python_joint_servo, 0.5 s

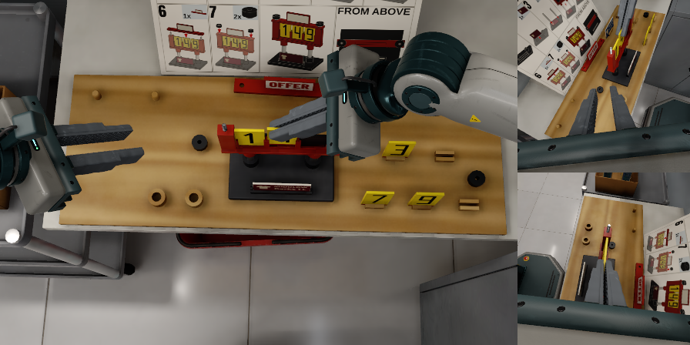R joints 85 38 -91 106 -79 52 -28, 587 -19 187, 0 61 -79, 100 0 0, 3. L joints 58 60 -53 128 -99 66 2, 548 183 233, 32 -56 -76, -87 -50 0, 24. Torso joints 836. Base. Camera 314 -18 1040, 24 3 -97, 3 -100 -3
right.servo_j([1.476, 0.662, -1.597, 1.847, -1.372, 0.905, -0.488])
right.gripper.move(0.003)
left.servo_j([1.016, 1.053, -0.927, 2.241, -1.719, 1.148, 0.040])
left.gripper.move(0.024)
torso.move(0.836)
base.move(0.000, 0.000, 0.000)

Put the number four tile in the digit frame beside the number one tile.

right.servo_j([1.458, 0.661, -1.602, 1.841, -1.387, 0.894, -0.494])
right.gripper.move(0.000)
